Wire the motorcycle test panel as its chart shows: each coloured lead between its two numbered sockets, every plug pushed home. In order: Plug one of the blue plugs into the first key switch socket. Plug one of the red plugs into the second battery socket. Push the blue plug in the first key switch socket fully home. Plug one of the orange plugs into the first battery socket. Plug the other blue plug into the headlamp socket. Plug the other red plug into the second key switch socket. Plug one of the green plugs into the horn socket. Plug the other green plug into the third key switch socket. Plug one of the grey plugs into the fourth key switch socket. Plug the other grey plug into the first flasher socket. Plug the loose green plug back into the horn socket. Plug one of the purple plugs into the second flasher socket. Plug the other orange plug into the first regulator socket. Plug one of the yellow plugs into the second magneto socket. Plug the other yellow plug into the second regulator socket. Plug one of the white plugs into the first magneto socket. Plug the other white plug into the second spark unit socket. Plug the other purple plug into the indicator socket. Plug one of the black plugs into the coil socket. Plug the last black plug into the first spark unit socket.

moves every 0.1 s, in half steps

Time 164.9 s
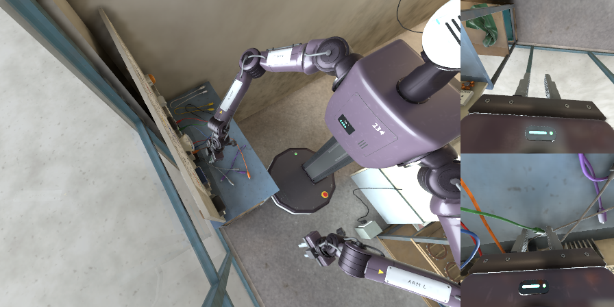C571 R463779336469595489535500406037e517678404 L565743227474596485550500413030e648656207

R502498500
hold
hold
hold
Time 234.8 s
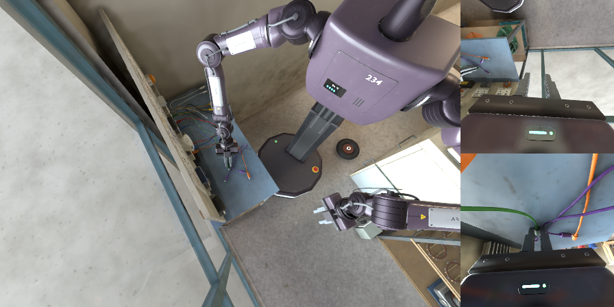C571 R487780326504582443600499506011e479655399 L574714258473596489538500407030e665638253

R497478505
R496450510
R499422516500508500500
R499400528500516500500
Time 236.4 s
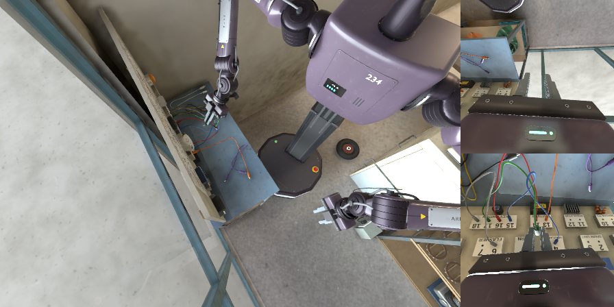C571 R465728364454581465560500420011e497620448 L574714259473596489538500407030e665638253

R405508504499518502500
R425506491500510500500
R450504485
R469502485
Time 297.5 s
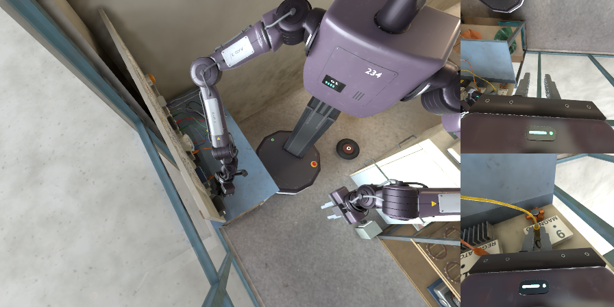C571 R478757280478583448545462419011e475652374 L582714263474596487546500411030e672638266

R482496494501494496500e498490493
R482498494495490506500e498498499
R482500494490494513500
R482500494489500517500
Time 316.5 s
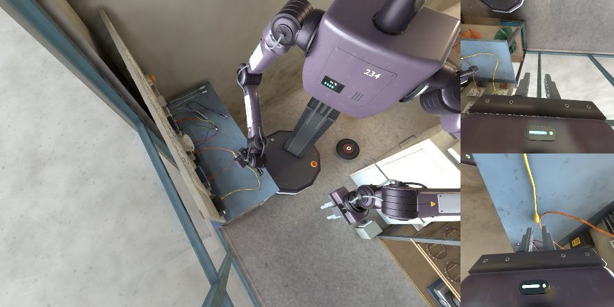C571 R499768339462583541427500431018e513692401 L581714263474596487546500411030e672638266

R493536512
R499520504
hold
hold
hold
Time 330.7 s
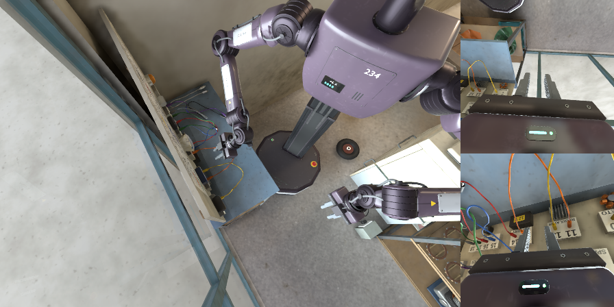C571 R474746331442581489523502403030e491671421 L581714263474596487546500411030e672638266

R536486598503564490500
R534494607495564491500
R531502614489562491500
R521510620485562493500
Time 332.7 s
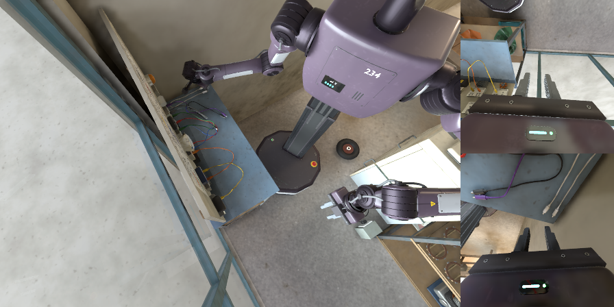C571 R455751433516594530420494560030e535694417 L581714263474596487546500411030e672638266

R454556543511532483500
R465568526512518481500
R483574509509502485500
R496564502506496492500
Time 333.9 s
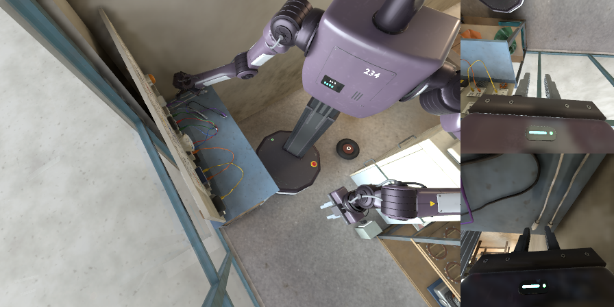C571 R448773440534587535429500570030e510689411 L581714263474596487546500411030e672638266

R519532515500496500500
R511530509500498500500
R503520502
hold
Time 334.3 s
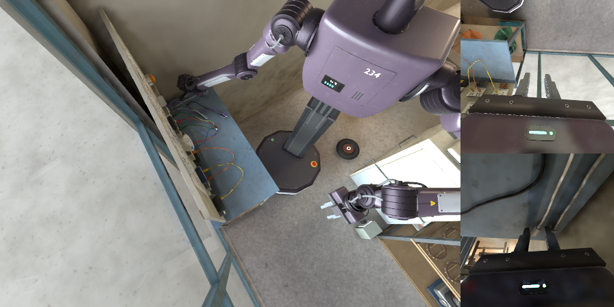C571 R451781442533588535428500569030e509689409 L581714263474596486546500411030e672638266

hold
R503498500500500500470
hold
hold
hold
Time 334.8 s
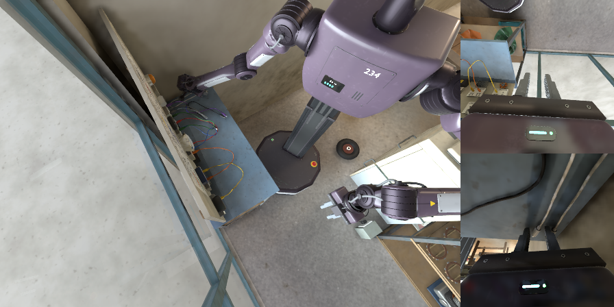C571 R451781442534587535428500569025e509689409 L581714263474596487546500411030e672638266

hold
hold
hold
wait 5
R503486500
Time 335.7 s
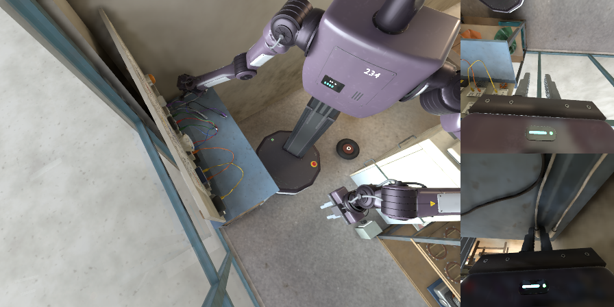C571 R451780442534587535428500569011e509689409 L581714263474596487546500411030e672638266

R501472498499498502500
R495456494493494502500
R491446488490490503500
R488448486488482503500
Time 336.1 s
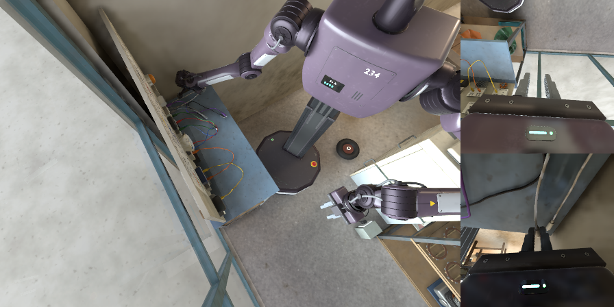C571 R449773441531589533426501567011e515691412 L581714263474596487546500411030e672638266

R488454486488476503500
R491452488493472500500
R495448491498468499500
R493438490498464499500
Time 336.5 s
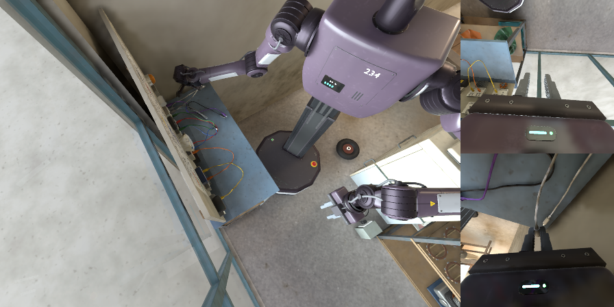C571 R446761438523592533412504548011e522692415 L581714263474596487546500411030e672638266

R491432485494460498500
R489434481492452497500
R487440480495444496500
R491452485500440497500
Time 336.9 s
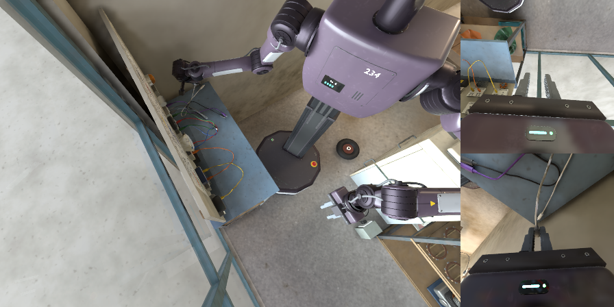C571 R444748434513593536402507519011e528692419 L581714263474596487546500411030e672638266

R497462490506438499500
R502466491509436502500
R502468491510436503500
R502470491511436506500
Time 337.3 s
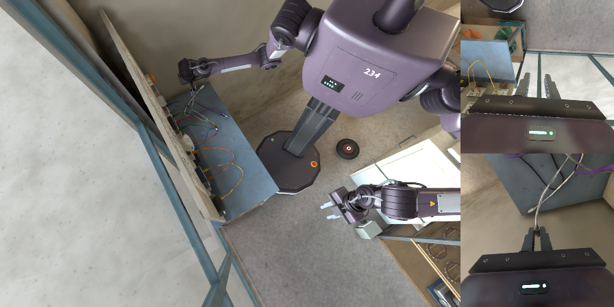C571 R443739431491590543406507465011e537691424 L581714263474596487546500411030e672638266

R502472491510436507500
R502472491508436509500
R502470491507438510500e556484523
R503470490504438511500e555482520
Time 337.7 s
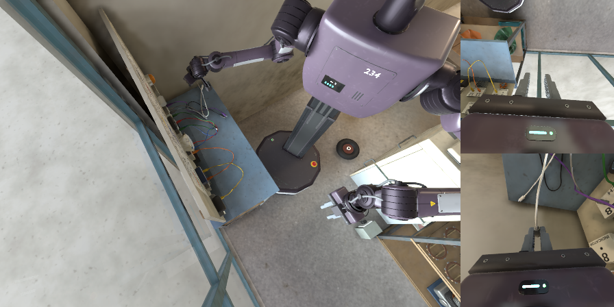C571 R443733429465586538433506426011e550687430 L581714263474596487546500411030e672638266

R505470491504436511500e557484508
R503470490504436511500e554488499
R503468490503438512500e543488500
R503464490502438514500e534482511
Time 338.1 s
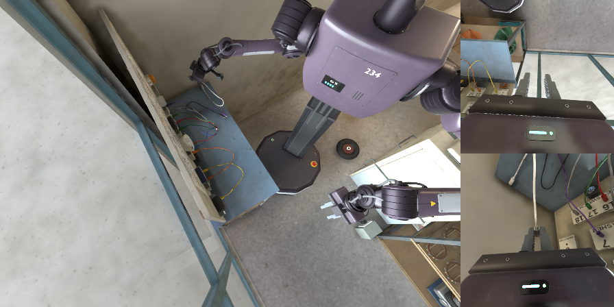C571 R443727426446581522470505405011e561684432 L581714263474596487546500411030e672638265

R503456492502438514500e527474524
R502442494504440518500e523466533
R501432496503446522500
R500424497503452525500
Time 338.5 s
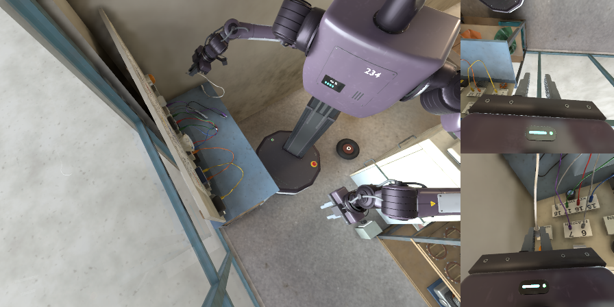C571 R444714424431572492520508402011e567677438 L581714263474596487546500411030e672638265

R501418498503458525500
R500414500502462527500
R497406500500462530500e504490508
R496392502499464534500e496504499
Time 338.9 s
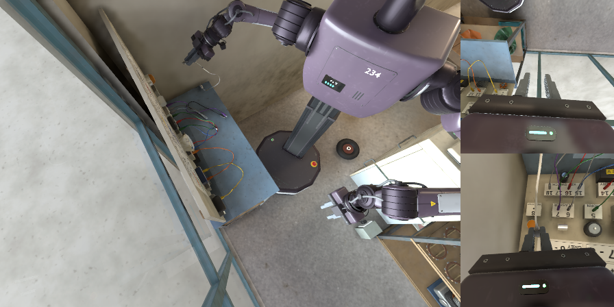C571 R444698424424559474543516411011e569672442 L581714263474596487546500411030e672638265

R498382503498468536500e494500505
R502376501496470538500
R504376495494472538500
R511382483489472534500
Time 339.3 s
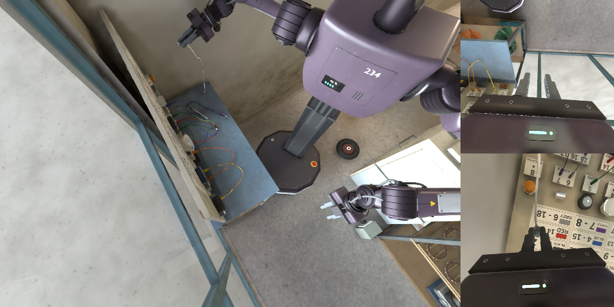C571 R444668423419534451558530425011e568671444 L581714263474596487546500411030e672638265

R518390471485470529500
R524398463483466522500
R527408458481464518500
R532416449479462514500
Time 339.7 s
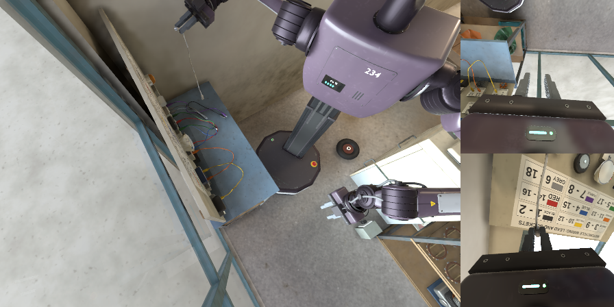C571 R448646415430513430570533437011e563669447 L581714263474596487546500411030e672638265

R537420442479458511500
R544432433479456504500
R550444425480454500500
R556458417482452497500
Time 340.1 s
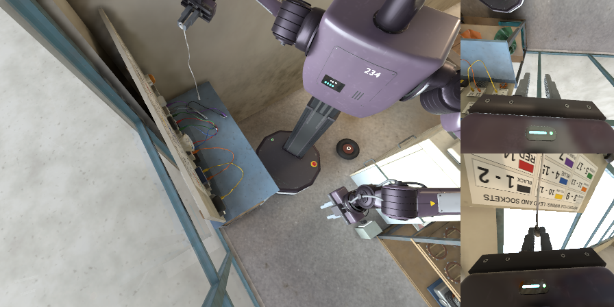C571 R457631400456498410586528458011e554670449 L581714263474596487546500411030e672638265

R561472414488450493500
R563482412492450491500
R563488415495450494500
R562494419498452496500
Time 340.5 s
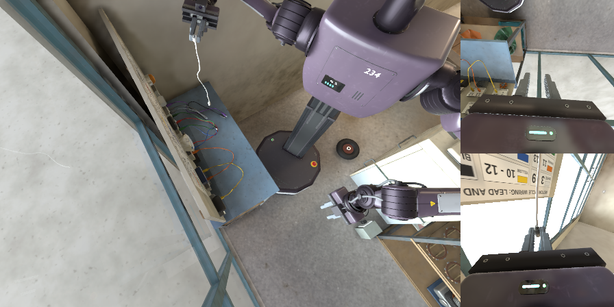C571 R470626380493493401597521491011e543671450 L581714263474596487546500411030e672638265

R560498425501454498500
R552502436502460501500
R544504446502466501500
R539504456500472503500
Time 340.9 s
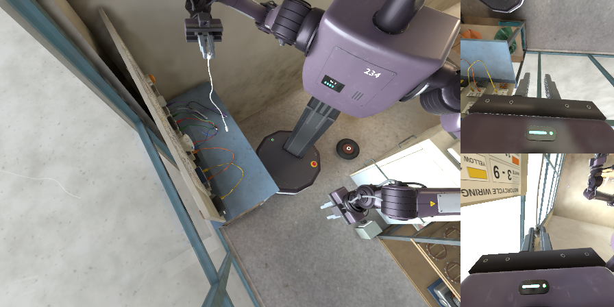C571 R481627365524494403595520522011e532669451 L581714263474596487546500411030e672638265

R535504464502476504500
R533506467502478504500
R529506469502480504500
R521504479500484503500
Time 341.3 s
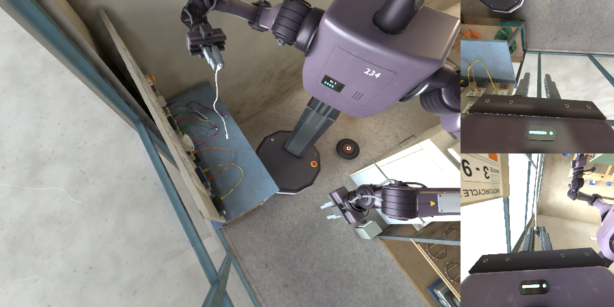C571 R487628358539495408590522537011e525666451 L581714263474596487546500411030e672638266

R515502487500490503500
hold
R506500499500498500500
hold
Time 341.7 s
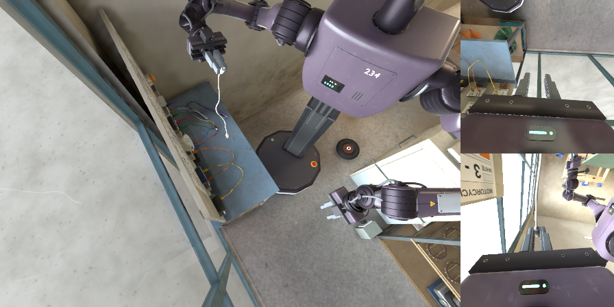C571 R490629355545496411587524543011e522666451 L581714263474596487546500411030e672638266

hold
hold
R502498501
hold
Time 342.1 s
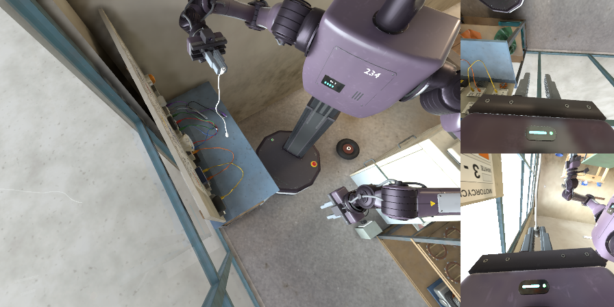C571 R490629355545496411587523543011e522665451 L581714263474596487546500411030e672638266

hold
hold
hold
hold
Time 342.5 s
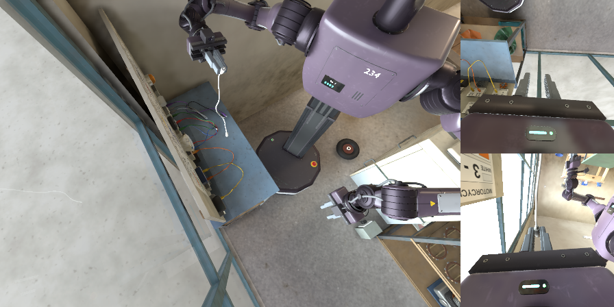C571 R490629355545496411587523543011e522665451 L581714263474596487546500411030e672638266

hold
hold
hold
hold
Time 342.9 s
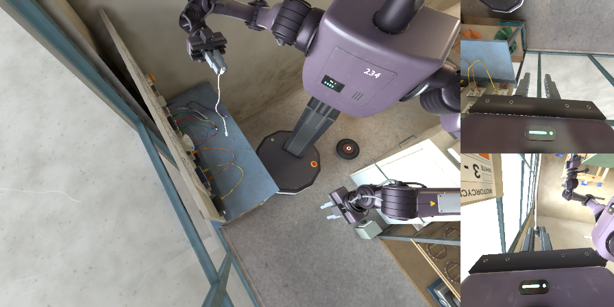C571 R490629355545496411587523543011e522665451 L581714263474596487546500411030e672638266

hold
hold
hold
hold
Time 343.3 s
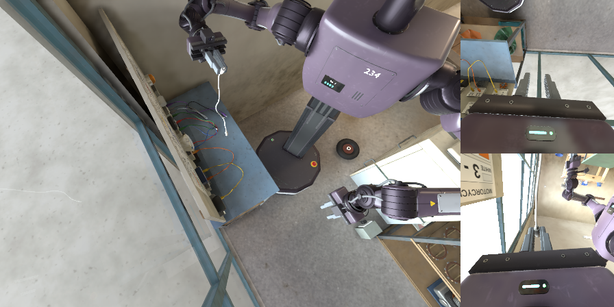C571 R490629355545496411587523543011e522665451 L581714263474596487546500411030e672638266

hold
hold
hold
R505512504502500494500
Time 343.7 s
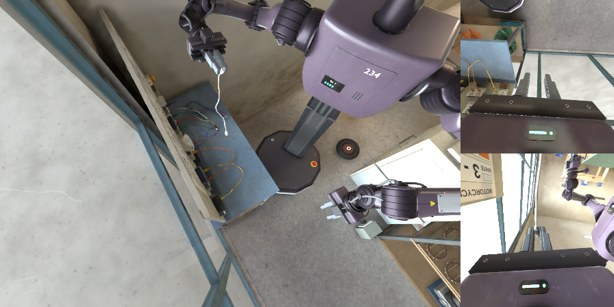C571 R490629355545496411587523543011e522665451 L581714263474596487546500411030e672638266

R505528506504500488500
R508542509505498481500
R510554510505498476500
R511560511507498475500
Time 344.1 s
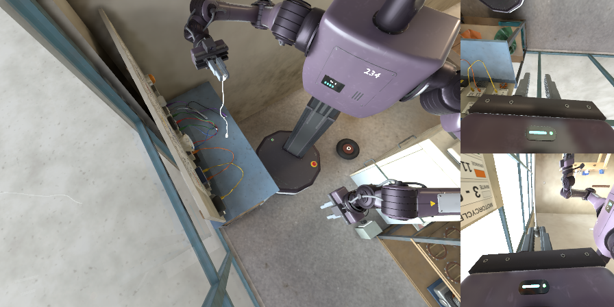C571 R491640357545492411589507544011e528666452 L581714263474596487546500411030e672638266

R513562510508498473500
R512572501513502477500
R513584490520506480500
R515592481526510482500
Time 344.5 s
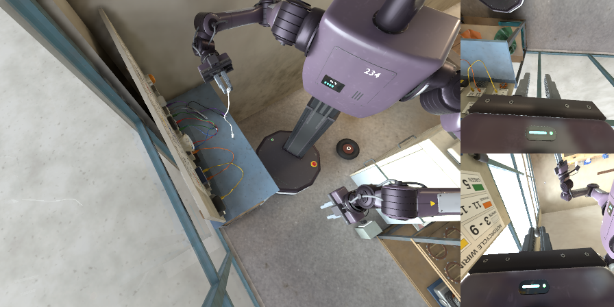C571 R493657356541495409590486542011e534664454 L581714263474596487546500411030e672638266

R515598477529512485500
R518600473531512486500
R516600472531510486500
R516600462535512491500
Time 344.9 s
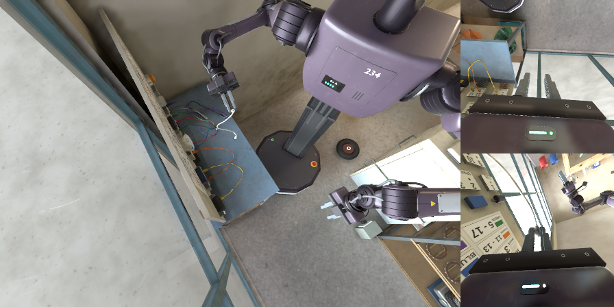C571 R496676350535509407590470531011e538664455 L581714263474596487546500411030e672638265

R515598451541512499500
R515588438546514505500
R514582430551514509500e457512487
R513580427553516510500
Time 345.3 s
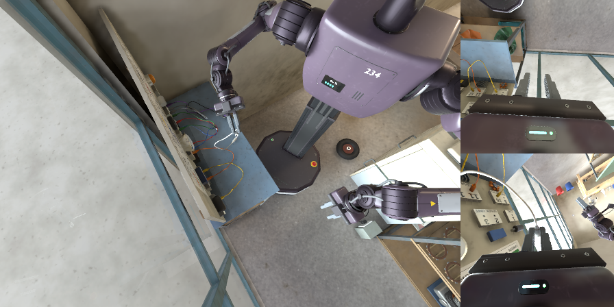C571 R500700334524545414593464507011e533667452 L581714263474596486546500411030e672638265

R512580426552520507500
R509580423546524505500
R504582422542528505500
R503584421539534505500
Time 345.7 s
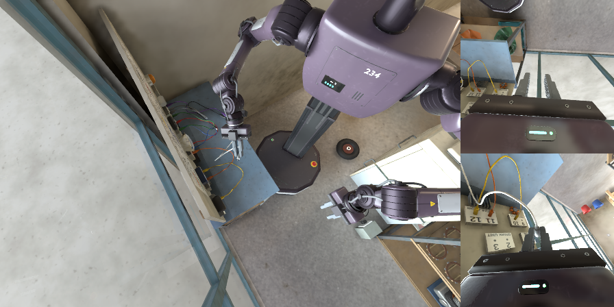C571 R501719317507573432593470478011e516675440 L581714263474596487546500411030e672638265

R503582421534538506500e480570391
R501580420529542505500
R501580417526544505500
R497576419524542505500
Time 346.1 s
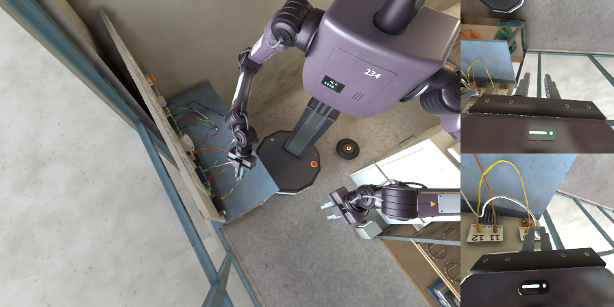C571 R501737299486586451581481444011e515689416 L581714263474596487546500411030e672638266

R490568424521540506500
R483556434515536507500
R481546443510532507500
R485542451508530509500
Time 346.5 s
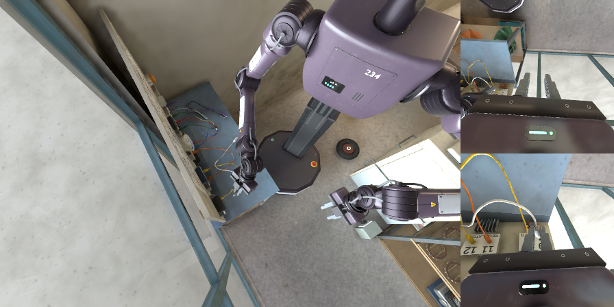C571 R498750285471590467564493423011e512692395 L581714262474596487546500411030e672638266

R489538456507530510500
R486530462505526509500
R484522468504518508500
R484512478
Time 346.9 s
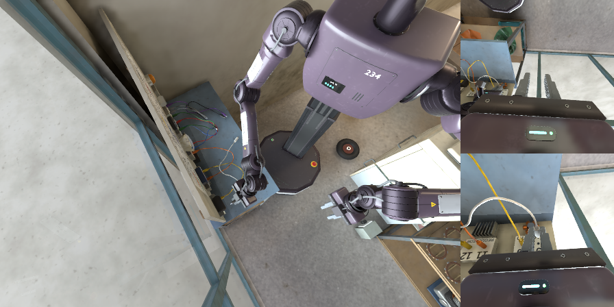C571 R495757276460589477551501414011e510690379 L582714262474596487546500411030e672638266

R486502489500502500500
R490498497
R496498502
hold
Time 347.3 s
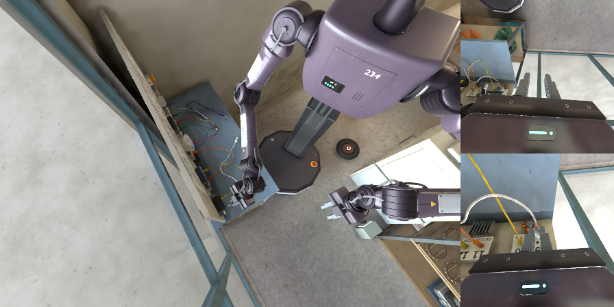C571 R493757275461589477550500414011e510690377 L581714263474596487546500411030e672638266

hold
hold
hold
R498498503
hold
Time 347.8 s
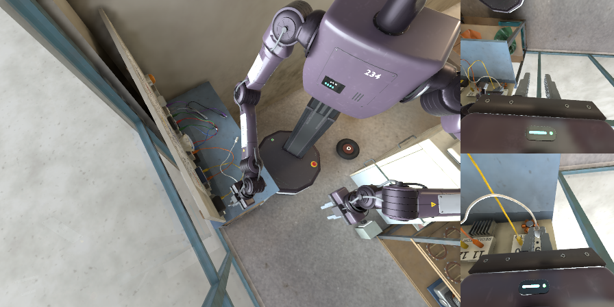C571 R493757275461589477550500414011e510690377 L582714262474596487546500411030e672638266

hold
hold
hold
R487498500500502500500
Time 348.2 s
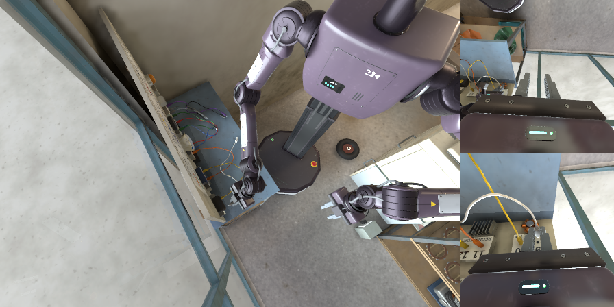C571 R493757275461589477550500414011e510690377 L582714263474596487546500411030e672638266

R477498497
R476498492
R480500490
R482498491
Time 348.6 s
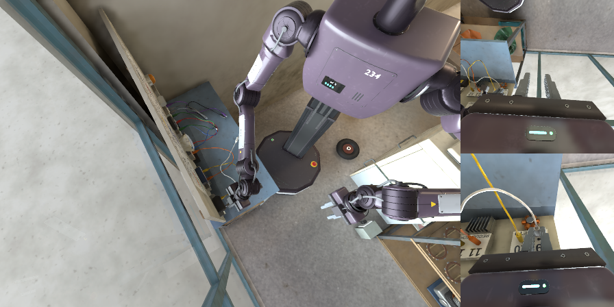C571 R489757274461589478550500413011e510689375 L581714262474596487546500411030e672638266

R484498495
R485498496
R485498496
R484498495
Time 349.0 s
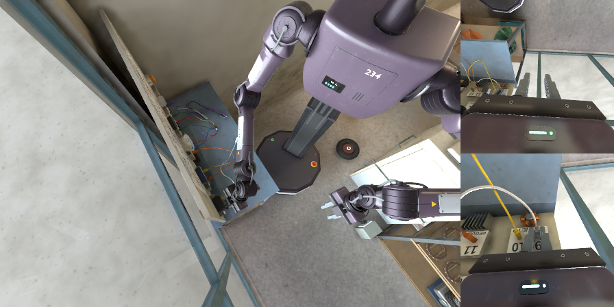C571 R486757272461589478550501413011e510688373 L582714263474596487546500411030e672638266

R480498493497502500500
R479498491
R479498491
R482498494
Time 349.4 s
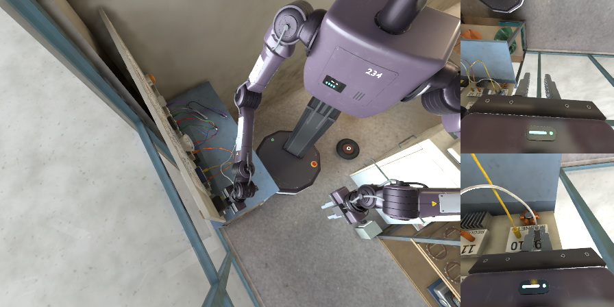C571 R485757271462590478550500413011e510688372 L582714263474596487546500411030e672638266

hold
hold
R484496495501500496500
R482496494505500491500
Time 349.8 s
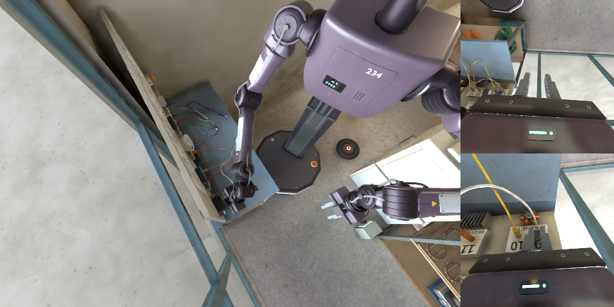C571 R485757271462590478550500413011e511688371 L582714263474596487546500411030e672638265

R482496497500494497500
R482496497494488508500e478492509
R482498497489492514500
R481498495488498516500
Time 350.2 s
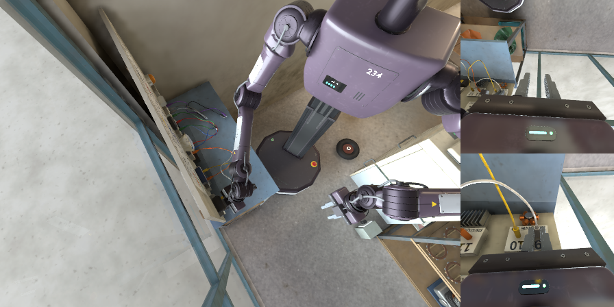C571 R485757271464590477555500416011e509688372 L582714263474596487546500411030e672638265

R482498494489506517500
R483498492490514513500
R483498492495518504500
R485496493500518497500
